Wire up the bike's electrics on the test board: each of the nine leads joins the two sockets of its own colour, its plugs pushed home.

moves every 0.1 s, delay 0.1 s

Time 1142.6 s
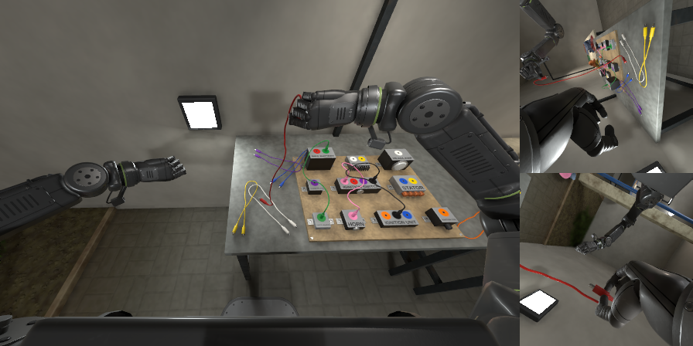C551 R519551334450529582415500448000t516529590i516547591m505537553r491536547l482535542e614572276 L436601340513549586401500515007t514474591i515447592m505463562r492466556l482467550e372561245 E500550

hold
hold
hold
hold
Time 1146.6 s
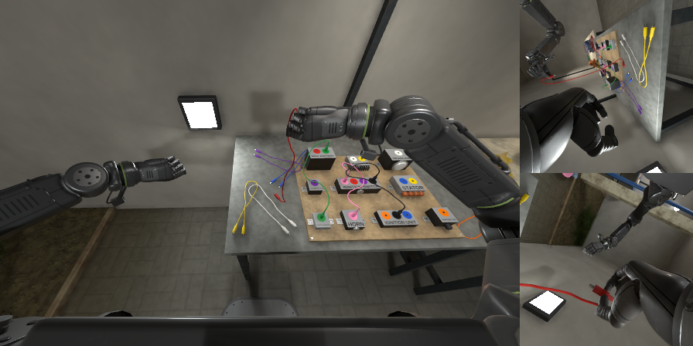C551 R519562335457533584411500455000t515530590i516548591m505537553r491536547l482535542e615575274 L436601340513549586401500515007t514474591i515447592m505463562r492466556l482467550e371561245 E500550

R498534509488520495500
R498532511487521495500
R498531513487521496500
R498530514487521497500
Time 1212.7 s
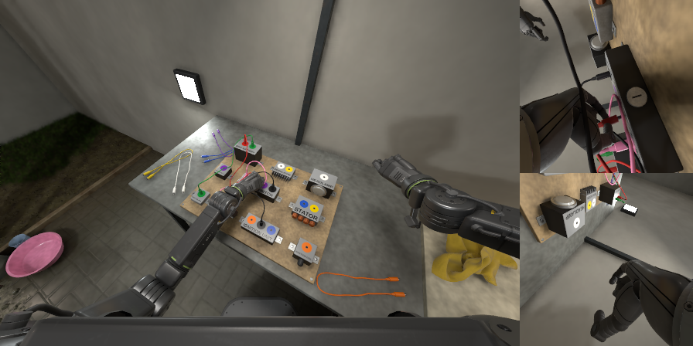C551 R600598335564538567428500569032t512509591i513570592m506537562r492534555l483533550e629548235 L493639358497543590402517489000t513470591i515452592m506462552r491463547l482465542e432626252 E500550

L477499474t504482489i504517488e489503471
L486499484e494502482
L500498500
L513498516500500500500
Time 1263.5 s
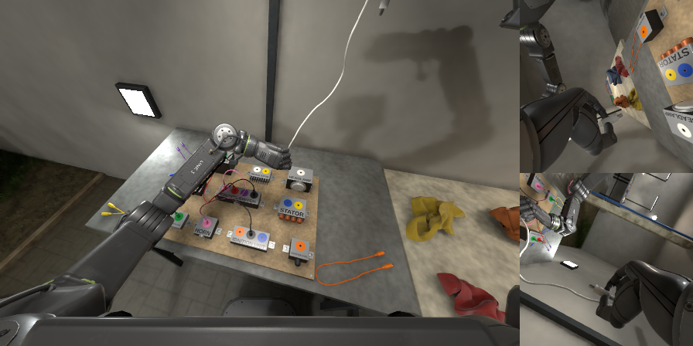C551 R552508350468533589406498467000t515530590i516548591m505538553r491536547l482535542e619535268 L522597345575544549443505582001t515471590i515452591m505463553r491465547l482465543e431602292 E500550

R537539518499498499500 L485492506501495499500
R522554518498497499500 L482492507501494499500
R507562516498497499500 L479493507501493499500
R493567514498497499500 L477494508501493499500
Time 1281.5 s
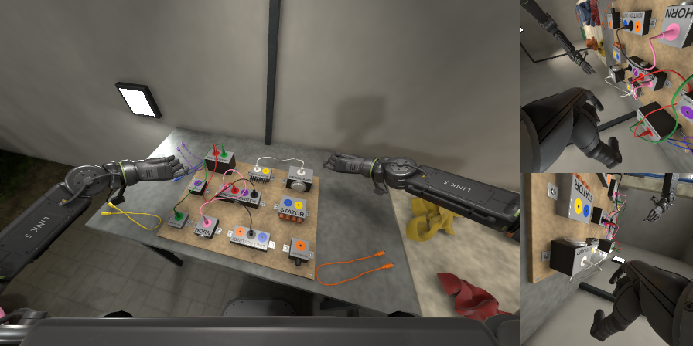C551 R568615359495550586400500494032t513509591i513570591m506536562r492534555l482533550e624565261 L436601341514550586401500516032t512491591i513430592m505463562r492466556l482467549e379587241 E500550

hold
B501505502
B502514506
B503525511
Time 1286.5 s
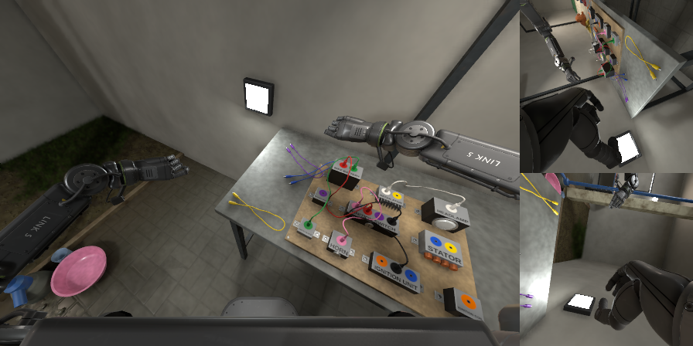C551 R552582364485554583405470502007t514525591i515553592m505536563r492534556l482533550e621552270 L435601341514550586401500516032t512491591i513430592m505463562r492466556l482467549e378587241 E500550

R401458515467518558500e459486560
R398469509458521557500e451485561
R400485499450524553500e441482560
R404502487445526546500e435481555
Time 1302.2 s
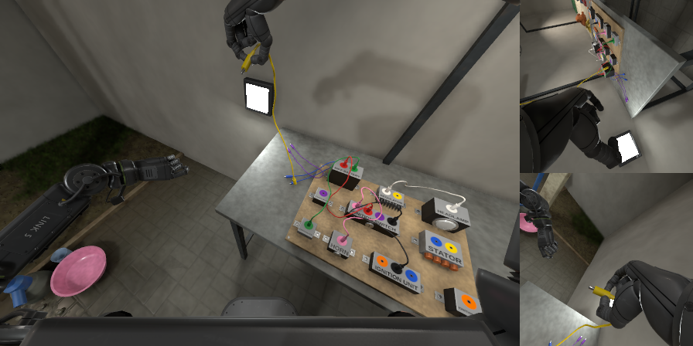C551 R496528337510597522420495559001t514529590i515548591m505538552r492536547l482535543e580507291 L436601341514550586401500516032t512491591i513430592m505463562r492466556l482467549e379587241 E500550

hold
Ri501493496
hold
hold
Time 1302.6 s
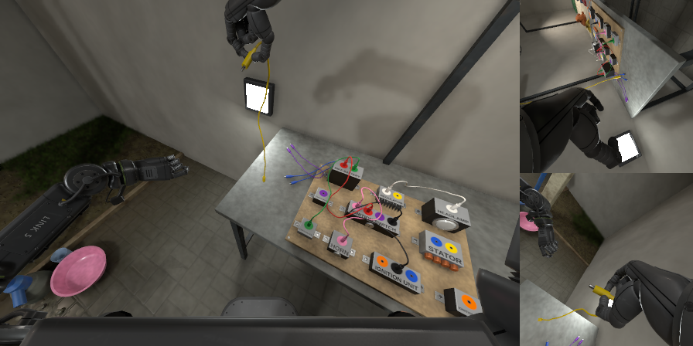C551 R497528337510597523420495559001t515529590i515548592m505538552r492536547l482535543e580507290 L436601341514550586401500516032t512491591i513430592m505463562r492466556l482467549e379587241 E500550

hold
R502500498
hold
hold
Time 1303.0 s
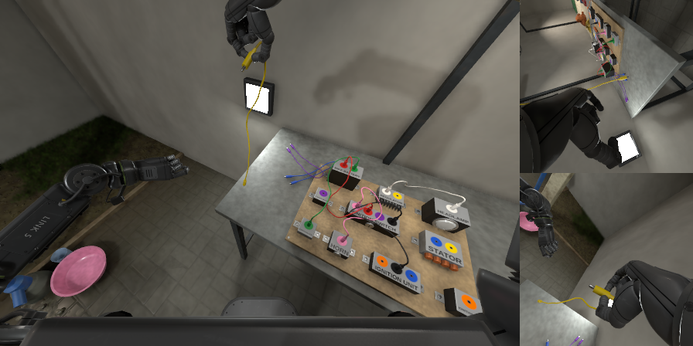C551 R497528337510597523420495559001t515529590i515548592m505538552r492536547l482535543e580507290 L436601341514550586401500516032t512491591i513430592m505463562r492466556l482467549e379587241 E500550

hold
hold
R508490498504494497500
R515481498509487495500
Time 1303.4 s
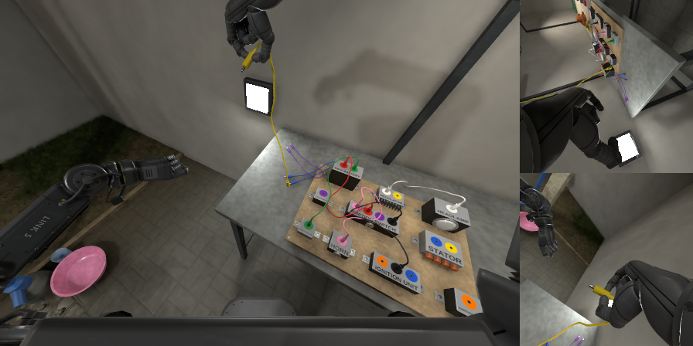C551 R497528337511597524419495558001t515529590i515548592m505538552r492536547l482535543e580507290 L436601341514550586401500516032t512491591i513430592m505463562r492466556l482467549e379587241 E500550

R520475498512482494500
R522474498514481494500t500507496
R523476498514481495500
R522477498515481495500
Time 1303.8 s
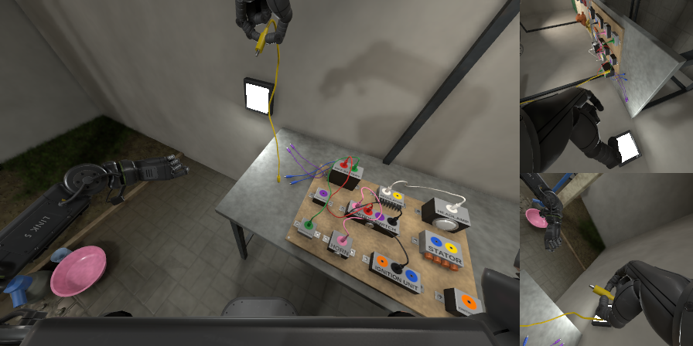C551 R503519337511591540408494539001t515529590i515548592m505538552r492537547l482535543e586508288 L436601341514550586401500516032t512491591i513430592m505463562r492466556l482467549e379587241 E500550

R522479498515481496500
R522481499515481497500e521510493
R522483499515480498500
R522485498515480499500
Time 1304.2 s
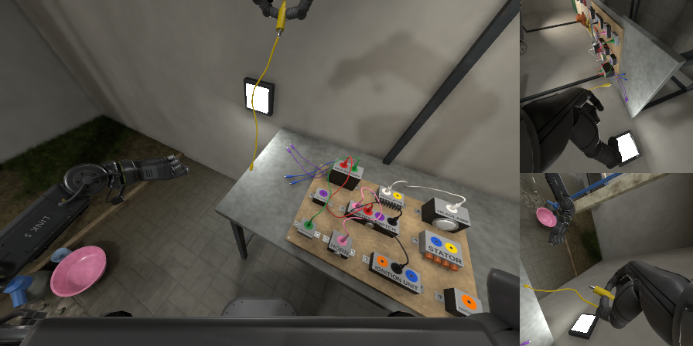C551 R510513338503583556402492517001t515529590i515548591m505538552r492537547l482535543e593511286 L436601341514550586401500516032t512491591i513430592m505463562r492466556l482467549e379587241 E500550

R522486498515480500500
R521487499515481501500
R521488499515481501500
R520490499515481502500
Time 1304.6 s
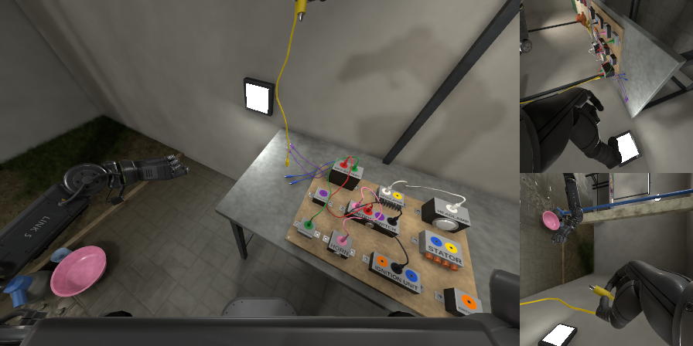C551 R516508338489572569401491493001t515529590i515548591m505538552r492537547l482535543e600518285 L436601341514550586401500516032t512491591i513430592m505463562r492466556l482467549e379587241 E500550

R519491499515481503500
R519492499515481504500
R518492500515481505500
R517493500514481506500e513522498
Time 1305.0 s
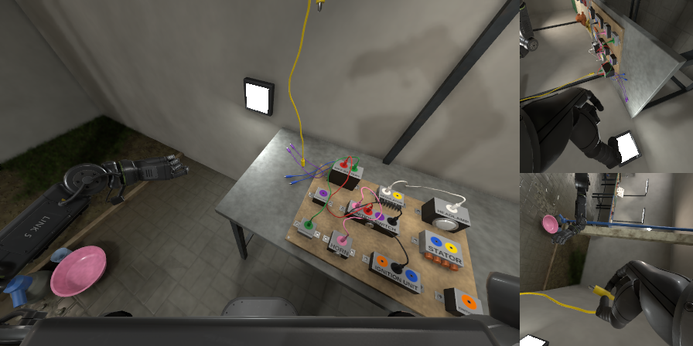C551 R521505338470559575405491470001t515529590i515548591m505538552r492537547l482535543e605526284 L436601341514550586401500516032t512491591i513430592m505463562r492466556l482467549e379587241 E500550

R514494500513482506500e510521500
R511495500511484506500
R509496500510486506500
R507496499508488505500
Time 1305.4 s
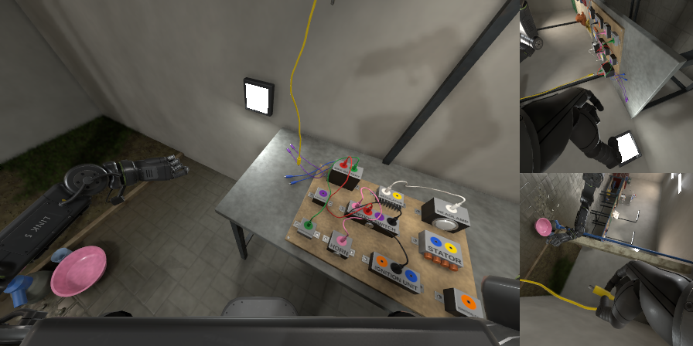C551 R525503339452546575413490451001t515529590i515548591m505538552r492537547l482535543e608533284 L436601341514550586401500516032t512491591i513430592m505463562r492466556l482467549e379587241 E500550

R505496499506491504500
R504496499504494503500
R502496498
hold
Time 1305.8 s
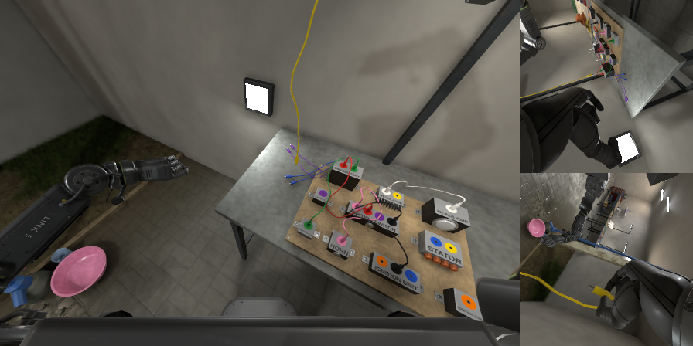C551 R526502339444539573418489443001t515529590i515548591m505538552r492537547l482535543e608536285 L436601341514550586401500516032t512491591i513430592m505463562r492466556l482467549e379587240 E500550

Rt500507497i502492496
hold
hold
hold
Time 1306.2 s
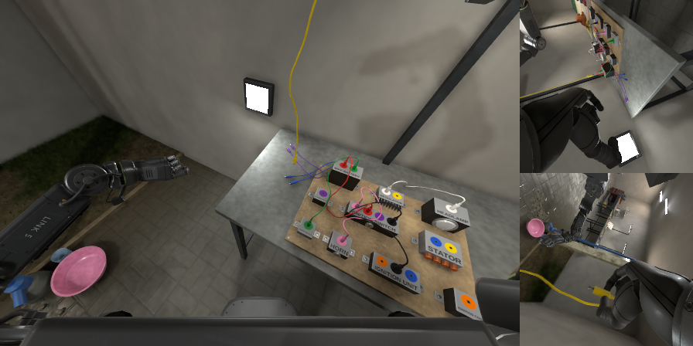C551 R526502339444539573419489443001t514529590i517548592m505538552r492537547l482535543e608535285 L436601341514550586401500516032t512491591i513430592m505463562r492466556l482467549e379587241 E500550

hold
R499500499
hold
hold
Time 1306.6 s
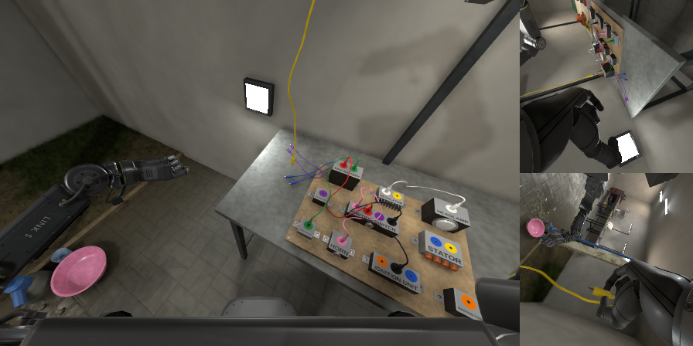C551 R526502339444539573419489443001t513529590i517548592m505538552r492537547l482535543e608535285 L436601341514550586401500516032t512491591i513430592m505463562r492466556l482467549e379587241 E500550

hold
hold
hold
hold
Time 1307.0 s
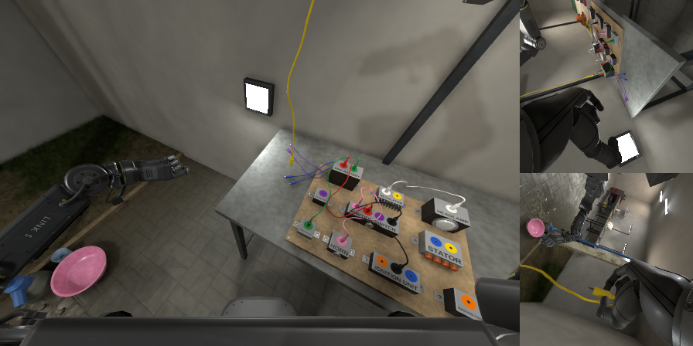C551 R526502339444539573419489443001t513529590i517548592m505538552r492537547l482535543e608535285 L436601341514550586401500516032t512491591i513430592m505463562r492466556l482467549e379587241 E500550

hold
hold
hold
hold
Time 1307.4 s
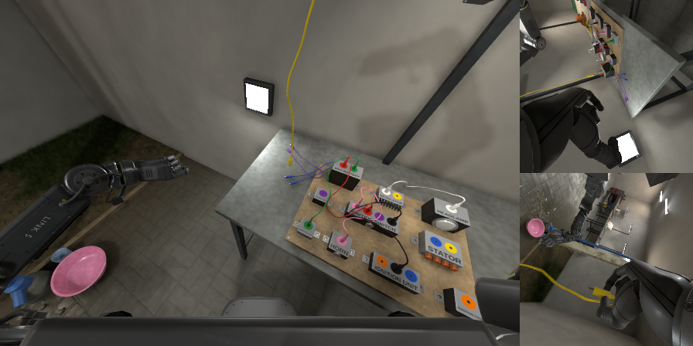C551 R526502339444539573419489443001t513529590i517548592m505538552r492537547l482535543e608535285 L436601341514550586401500516032t512491591i513430592m505463562r492466556l482467549e379587241 E500550

hold
hold
hold
hold
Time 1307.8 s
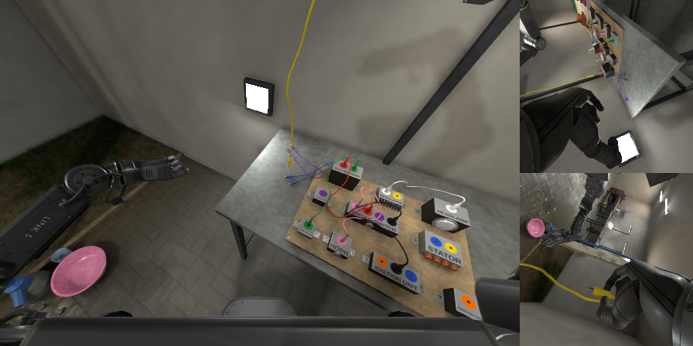C551 R526502339444539573419489443001t513529590i517548592m505538552r492537547l482535543e608535285 L436601341514550586401500516032t512491591i513430592m505463562r492466556l482467549e379587241 E500550

hold
hold
hold
Rt502507497
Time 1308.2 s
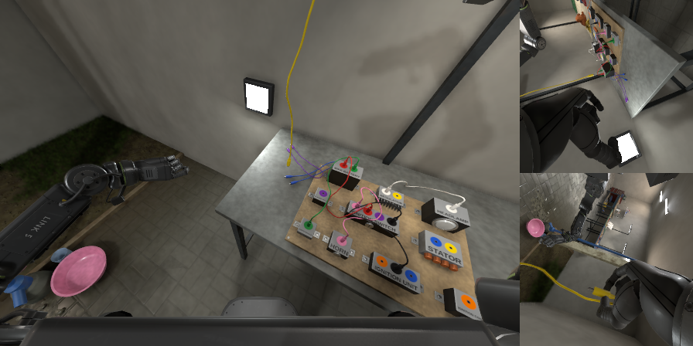C551 R526502339444539573419489443001t513529590i517548592m505538552r492537547l482535543e608535285 L436601341514550586401500516032t512491591i513430592m505463562r492466556l482467549e379587241 E500550

hold
hold
hold
hold
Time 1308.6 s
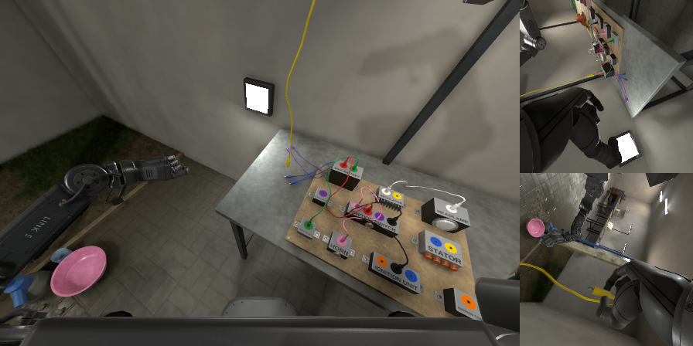C551 R526502339444539573419489443001t514529590i517548592m505538552r492537547l482535543e608535285 L436601341514550586401500516032t512491591i513430592m505463562r492466556l482467549e379587241 E500550

L506496498500503500500t501498499i500502499l500501501
L512493498501506500500t502492499i501508499
L525489498501511500500t502489500i501512500
L537487497501515500500t501488500i501512500
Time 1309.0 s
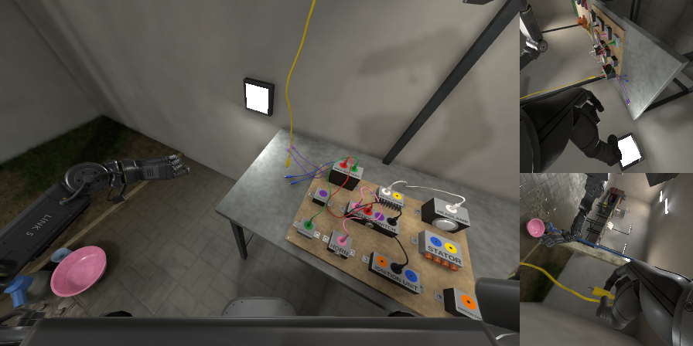C551 R526502339444539573419489443001t514529590i517548592m505538552r492537547l482535543e608535286 L439599340519549585402500521022t514485591i514437591m505463562r492466556l482468550e379587243 E500550

L551486497502518500500i501505500
L561487496502520500500t501495500i501505500
L568489496502521500500t500497500
L571491496502521500500t499504499i500505499r500500499l501500499
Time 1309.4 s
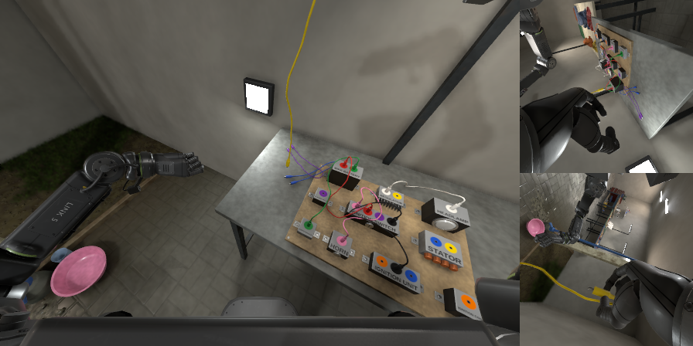C551 R526502339444539573418489443001t514529590i517548592m505538552r492537547l482535543e608535285 L458596339536548580409499541009t515476591i515445592m505463562r492466556l482468550e384592255 E500550

L572494496501520500500t500503499i500501500r499500500l501500500
L572497497501520500500t500500499i500501500r499500500
L572499497501520499500t501493498i501506498m500500499r500500499l500499499
L573501498502520499500t500499500i500499500m500500501r501500500l500499500e551517545
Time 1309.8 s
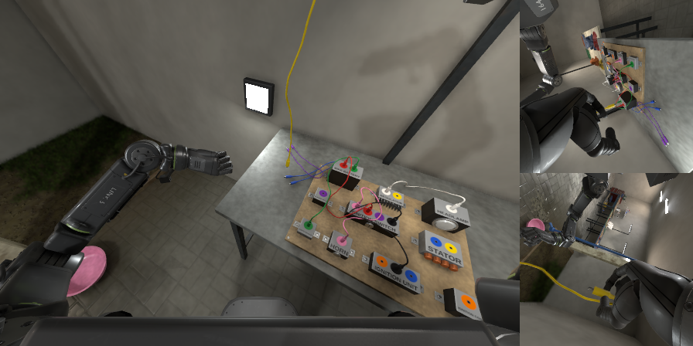C551 R526502339444539573418489443001t514529590i517548592m505538552r492537547l482535543e608535285 L481594339553547571420498561008t514476590i515448591m505463562r491466555l482467550e397598270 E500550

L572504500502520499500t500498500i500501500m499500500e555514543
R500499498t503507498 L571506502502520499500t500501501i499496501m500500501r500500501l500500501
L564507505502519499500
L556507508501517499500
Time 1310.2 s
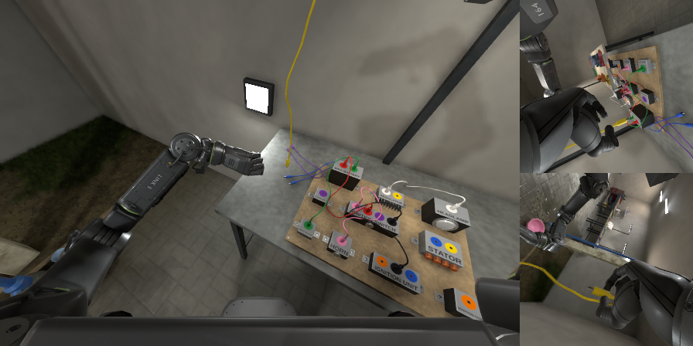C551 R526502338444539573418489443002t515529590i517548592m505538552r492537547l482535543e608535285 L505596339568545558436498577008t514475590i515446591m505464562r492466556l482467550e414602284 E500550

L542506510501512500500
L530503509
L517501506501503500500
Rt501508496i500493496
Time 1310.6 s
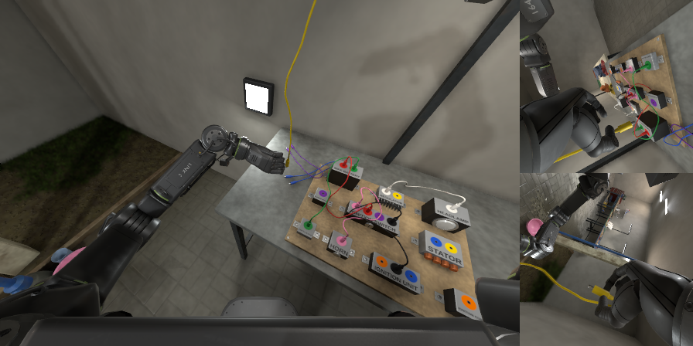C551 R526502338444539573418489443002t516529591i517548592m505538552r492537547l482535543e607535285 L517597342574545550445497583008t514476590i515446591m506464563r492466556l482467550e425601291 E500550

hold
hold
hold
hold
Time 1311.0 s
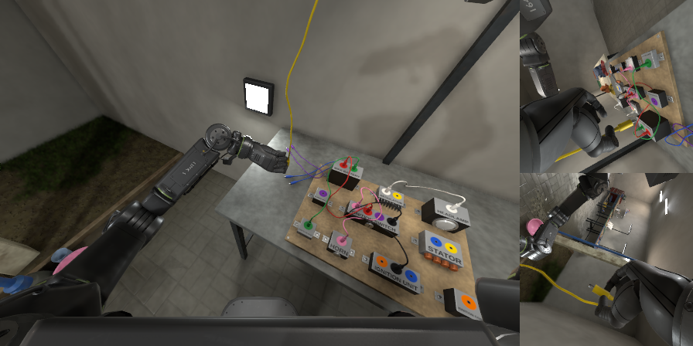C551 R526501338444539573419489443002t516529590i516548591m505538552r492537547l482535543e608535285 L518598342574544550445497584008t514476590i515446591m506464563r492466556l482467550e426601291 E500550

L501504500
L504509502
L507514504499500499500
L510515507
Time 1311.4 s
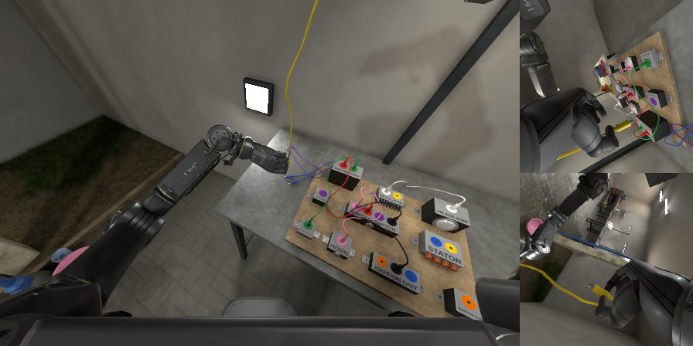C551 R526501338444539573419489443002t516529590i516548591m505538552r492537547l482535543e608535285 L519600343574544550445497584008t514476590i515446591m506464563r492466556l482467550e427601291 E500550

L512511508
L513506509
L512502507
L509500505
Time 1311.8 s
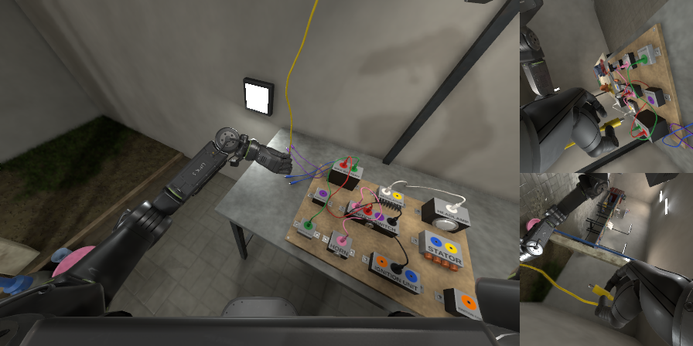C551 R526502338444539573419489443002t516529590i516548591m505538552r492537547l482535543e608535285 L523603346575544550445498584008t514476590i515446591m506464563r492466556l482467550e432601292 E500550

L505499503
hold
Rt500508496
hold
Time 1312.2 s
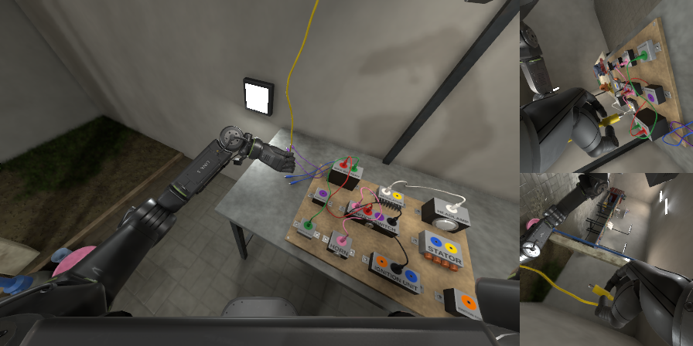C551 R526501338444539573419489443002t516529590i516548591m505538552r492537547l482535543e608535285 L525603347575544550445498584008t514476590i515446591m506464563r492466556l482467550e433601293 E500550

hold
hold
hold
Lt500496500i500504500
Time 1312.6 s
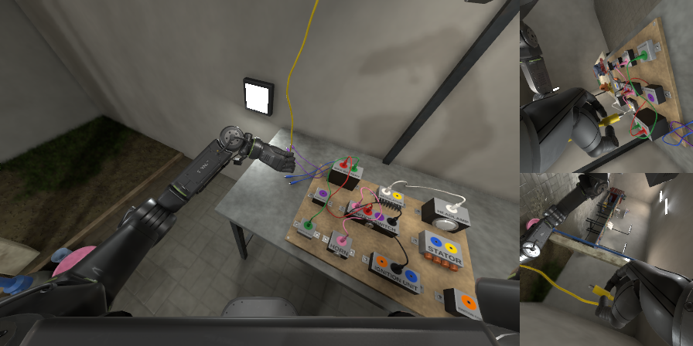C551 R526501338444539573419489443001t515529590i516548591m505538552r492537547l482535543e608535285 L525603347575544550445498584008t514476590i515446591m506464563r492466556l482467550e433601293 E500550

Lt500495500i501505500
hold
Li501505500
Lt500502499i500502499
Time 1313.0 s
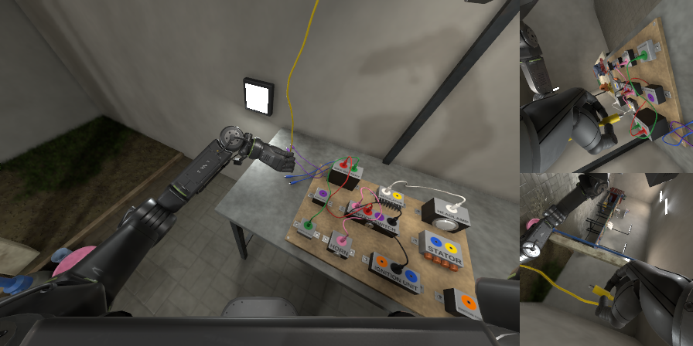C551 R526501338444539573419489443001t515529590i516548591m505538552r492537547l482535543e608535285 L525603347575544550445498584002t514472591i515450592m506464563r492466556l482467550e433601293 E500550

Lt501495497i501507496m500500498r500500498l500500498
Lt502488493i502512492m500500497
Lt502485492i503513492r500500497l501500498
Lt502485492i502514492m500500497l501499498
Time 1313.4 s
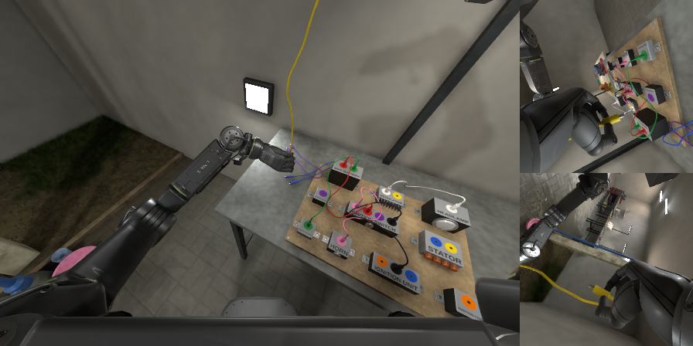C551 R526501338444539573419489443001t515529590i516548591m505538552r492537547l482535543e608535285 L525603347575544550445498584001t515471589i517453590m506463560r492466554l482467548e433601293 E500550

Lt502485492m500500497r500500498
Lr500500498l500500498
Lm500500497r500500498l500500498
hold
Lm500500497r500500498l500500498
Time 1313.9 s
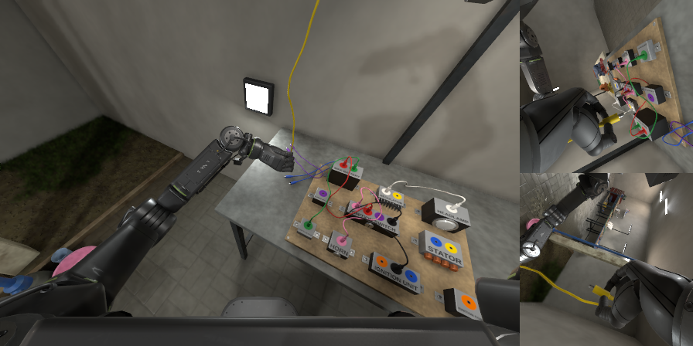C551 R526501338444539573419489443001t515529590i516548591m505538552r492537547l482535543e608535285 L525603347575544550445498584000t514471589i516453591m506463555r492466551l482466545e433601293 E500550

R502500500 L499498498
R510502503t499508496 L499496498
R522506509 L499492499m500499499r500499498l500499498
R537510516 L500488499
R548513522e509511493 L500486499
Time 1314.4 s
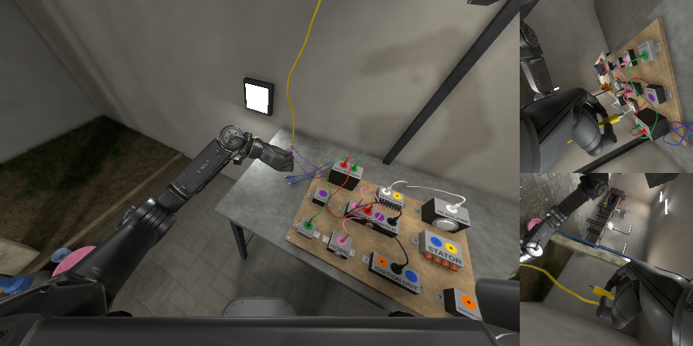C551 R530503340444539573419489443001t514529590i516548591m505538552r492537547l482535543e609538284 L525602347575544550445498584001t514471589i516453591m506463554r492466548l482466543e433600294 E500550

R550513523 L500485499
R542511518t502509495i502491495 L499487499
R525506510t502511494i502490494 Lt503485491m500500499r500499499
R510503504500500499500t502512493i501488493
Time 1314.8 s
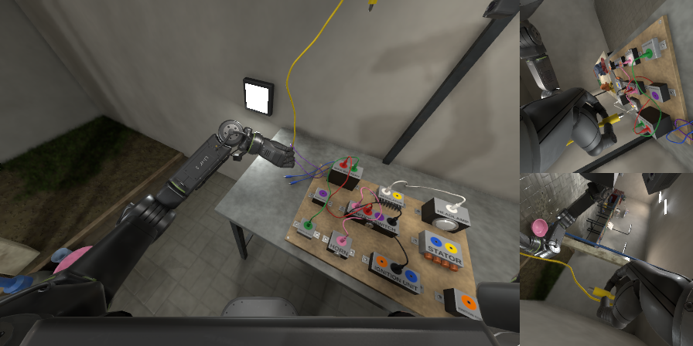C551 R545507347443539573419489443001t513530590i517548592m505538552r492537547l482535543e611541282 L525597347575544550445498584001t514471589i516453591m506462553r492466548l482465543e432598295 E500550

R501500500t502509496i498492496
Rt503507497i497494497
hold
hold
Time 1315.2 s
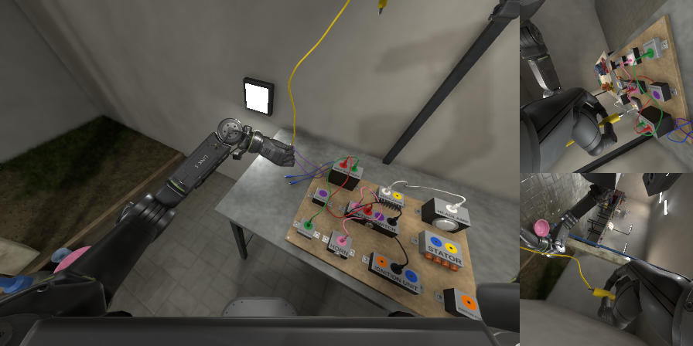C551 R547507348444539573419489443001t513530590i516548592m505538552r492537547l482535543e611541282 L525597347575544550445498584001t515471589i516453591m506462552r492465547l482465543e433598295 E500550

hold
hold
R497499498
hold
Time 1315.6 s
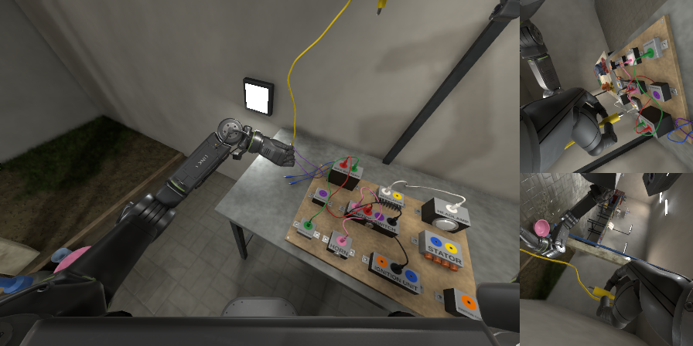C551 R547507348444539573419489443001t514529590i516548592m505538552r492537547l482535543e611541282 L525597347575544550445498584001t515471589i516453591m506462552r492465547l482465543e433598295 E500550

R497499499
hold
hold
hold
hold
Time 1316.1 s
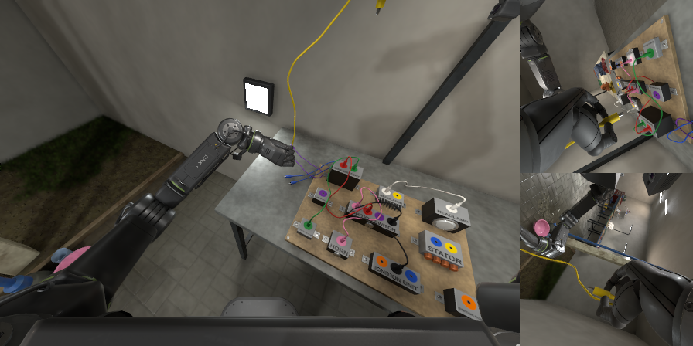C551 R547507348444539573419489443001t514529590i516548592m505538552r492537547l482535543e611540282 L525597347575544550445498584001t515471589i516453591m506462552r492465547l482465543e433598295 E500550

B499497499
B498490497
B497482494
B496474491
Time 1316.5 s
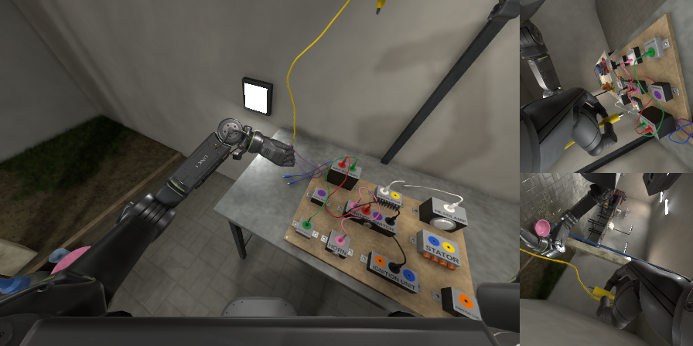C551 R547507348444540573419490443001t514529590i516548592m505538552r492537547l482535543e613540282 L525597347575544550445498584001t515471589i516453591m506462552r492465547l482465543e435598295 E500550

B494467488
B492460486
L502499498 B491454484
B491449483
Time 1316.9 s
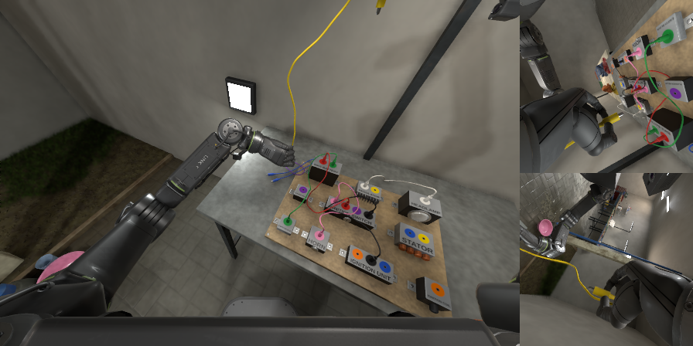C551 R547507348444540573419489443001t514529590i516548592m505538552r492537547l482535543e612540282 L525597347575544550445498584001t515471589i516453591m506462552r492465547l482465543e433598295 E500550

B490444481
B488440480
B488437478
B488436478
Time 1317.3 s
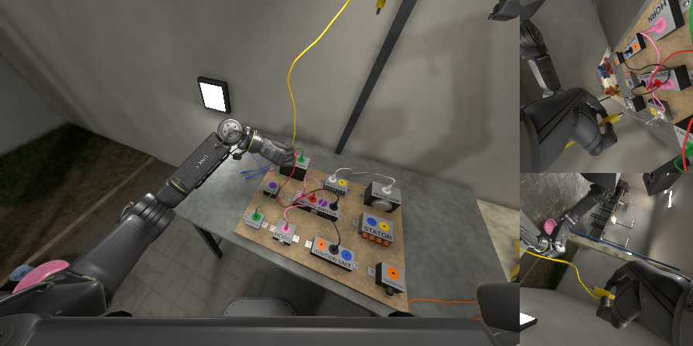C551 R547507348444540573419489443001t514529590i516548592m505538552r492537547l482535543e612540282 L525597347575544550445498584001t515471589i516453591m506463552r492465547l482465543e433598295 E500550

R500499497 B487436477
B487436478
B488437478
B489439479
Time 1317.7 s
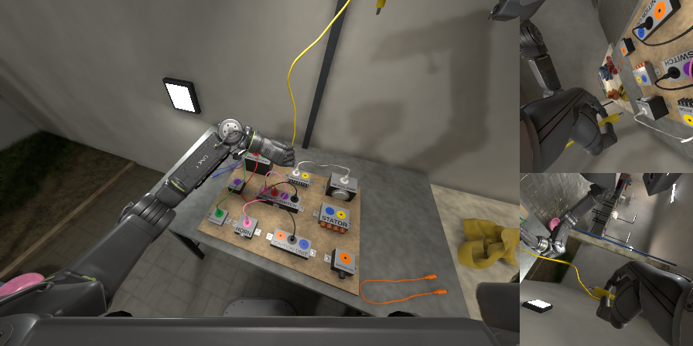C551 R547507348444539573419489443001t514529590i516548592m505538552r492537547l482535543e611541282 L525597347575544550445498584001t515471589i516453591m506462552r492465547l482465543e432598295 E500550

B489443480
B490447482
B491453484
B492459486
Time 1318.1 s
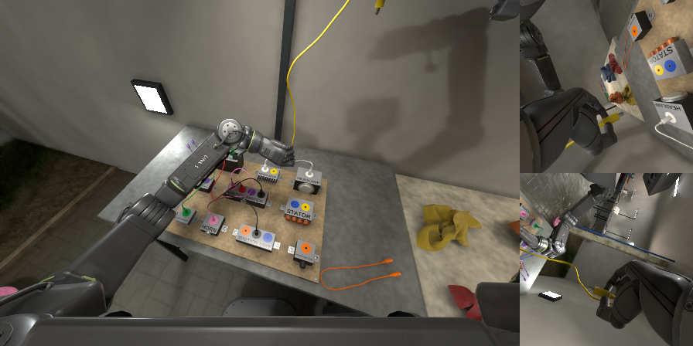C551 R546507348444539573419489443001t514529590i516548592m505538552r492537547l482535543e610540282 L524597347575544550445498584001t515471589i516453591m506462552r492465547l482465543e431598295 E500550

B493465488
B495472490
B497480493
B498489496
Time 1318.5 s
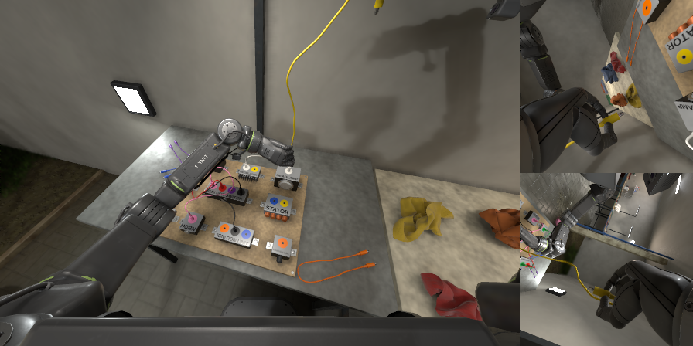C551 R546507348444539573419489443001t514529590i516548592m505538552r492537547l482535543e610540283 L524597347574544550445498584001t515471589i516453591m506462552r492465547l482465543e431598295 E500550

hold
hold
hold
hold
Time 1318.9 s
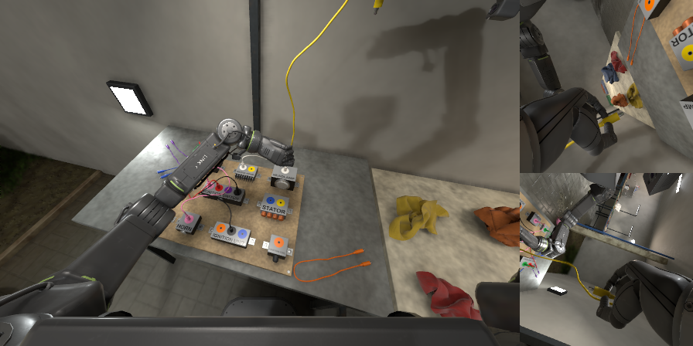C551 R546507348444540573419490443001t514529590i516548592m505538552r492537547l482535543e612540282 L525597347575544550445498584001t515471589i516453591m506462552r492465547l482465543e433598295 E500550

hold
hold
hold
hold
